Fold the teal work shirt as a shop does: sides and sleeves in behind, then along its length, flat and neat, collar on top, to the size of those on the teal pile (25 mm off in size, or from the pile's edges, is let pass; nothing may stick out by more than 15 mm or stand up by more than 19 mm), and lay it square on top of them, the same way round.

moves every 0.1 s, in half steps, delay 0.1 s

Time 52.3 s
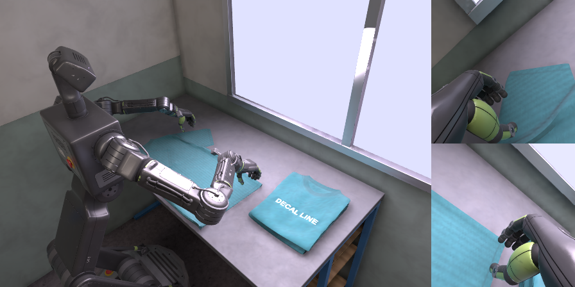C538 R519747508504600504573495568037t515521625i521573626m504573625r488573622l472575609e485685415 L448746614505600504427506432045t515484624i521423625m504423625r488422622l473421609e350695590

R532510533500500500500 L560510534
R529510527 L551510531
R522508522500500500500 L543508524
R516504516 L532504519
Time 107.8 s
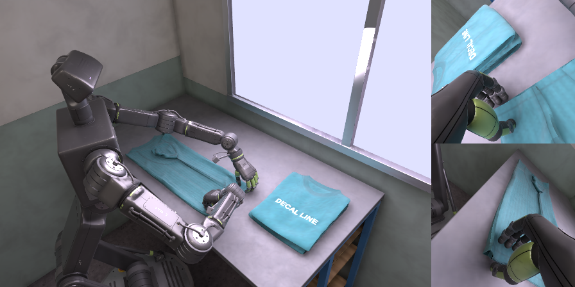C538 R479760473493600507432490573035t515522625i521571625m504571625r487572622l472574609e472695389 L513760506495600505432493573034t515478625i521429625m504429625r488429622l472427610e432691546

L498502502
Rt499500500
Lt500499500
hold
hold
Lt500499499
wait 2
Ri500499500
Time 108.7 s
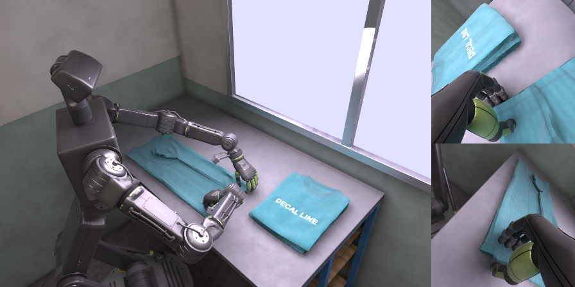C538 R479760473494600507432490573034t515522624i521572625m504571625r487572622l472574609e472695389 L513761506495600505432493573034t515478624i521429625m504429625r488429622l472427610e432692545

R496504502t499503500i500498500m500499500r500493500l500494500 Lt500498500i500501500m500501500r500506500l500506500
R494504503t500507499i500496499m500498499 L496500502t500494499i500503499m500502499
R494504505t500510498i500495499m500497499 L494500503t501490498i500505499m500503499
R492504505t501511498i500494499m500497499l501498500 L494498503t501490498i500505499m500503499
Rr500499500l501498500 L494498503r500501500
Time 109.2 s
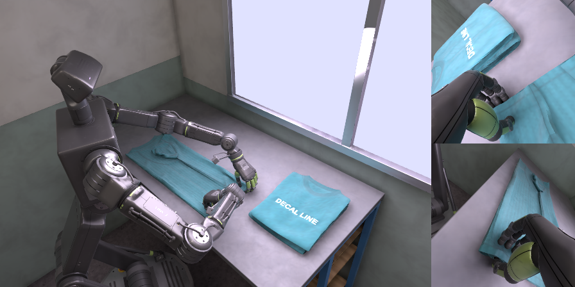C538 R479760474494600507432490573024t516529623i521568625m504569624r487565622l472568609e472695390 L513761506495600505432493573025t516472623i521432624m504431625r488434622l472432610e432692546

R494502503t500505499i500496499m500497500r500498500l500498500 L494498505t500495500i500503500m500502500r500502500l500502499
R494502503t500504499i500496499m500497500r500498500l500498500 L494498505i500503500m500502500
R494500503r500498500l500498500 Lt500497500i500503500m500503500r500502500l500502500
R494500503t500503500i500497500m500498500r500498500l500498500 L494498503t500496499i500504499m500503500r500503500l500503500
